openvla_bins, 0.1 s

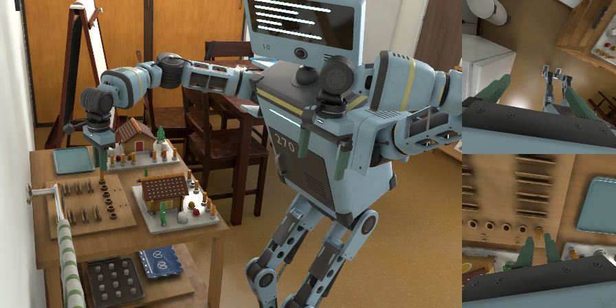R -400 35 1389, -7 90 43, -67 -37 64, 22. L 204 21 1034, -8 90 43, -55 -41 73, 110. Base. Camera 740, 8 -90 -43

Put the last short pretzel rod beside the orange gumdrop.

129 130 129 128 130 129 52 128 128 128 128 128 128 255 128 128 128
